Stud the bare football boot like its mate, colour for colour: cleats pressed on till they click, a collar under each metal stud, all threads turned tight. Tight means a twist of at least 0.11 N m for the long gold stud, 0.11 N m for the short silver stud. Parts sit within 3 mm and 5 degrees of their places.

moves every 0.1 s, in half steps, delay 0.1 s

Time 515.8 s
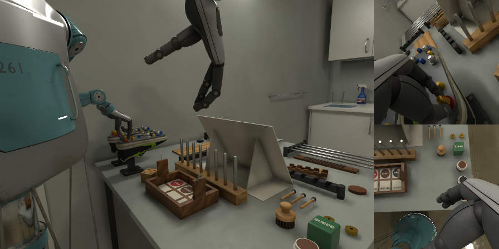C511 R496497346431565531571570511096t515488623i521606624m504606625e465467274 L423556491500600500423500437005t515469624i516440626m506457574e353510426

Lt502482494i503519492m500500497
L500500500500506500500t502480493i503520491m500500497e491488511
L500500500500544500500t502479492i504521491m500500497e466448553
L500500498500584500500t502479493m500500497
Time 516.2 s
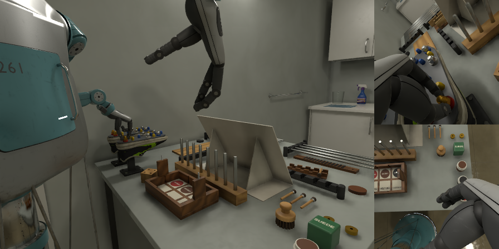C511 R496497346431565531571570511096t515488623i521606624m504606625e465467274 L423556491500600500420500441003t516467624i516442625m506457571e353510426

L502502498498606500500m500500497e481430604
L502500496498612500500t508482494i491519491m500500497e521484585
L502498496500614500500t512485495m500500497e554532566
L502498498500614500500t509485495i491516493m500500497e564534569
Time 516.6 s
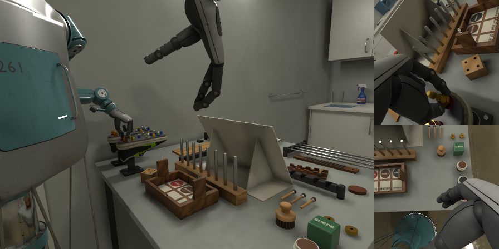C511 R496497346431565531571570511096t515488623i521606624m504606625e465467274 L423557491500600500401500511000t508462622i527445625m506457567e349498445

L502498500500614500500
L500500500500616500500t508482494i498520491m500499498
L502500502502616500500t505480493i503523490m500499498
L502500502502614500500t502480493
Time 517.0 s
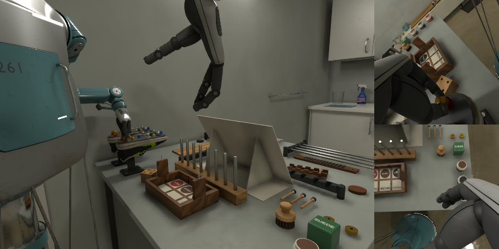C511 R496497346431565531571569511096t515488623i521606624m504606625e465467274 L423556490500600499441501581002t512466624i517442626m506456564e361500461

L500500500502614500500
L500500502502614502500t499480492i504524489m500499499e560458567
L502500502502614502500
L502500500500610500500t500484494i503519492
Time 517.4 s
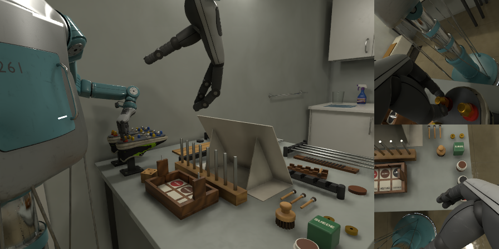C511 R496497346431566531571569511096t515488623i521606624m504606625e465467274 L423557490500600500519500598002t509466623i518442626m506455563e373493476

L502500500500574500500t503495499i499508497m500501500
Lt505502501i497498500
L504500498502506500500t504502501i498497500
Lt503502500i498498500
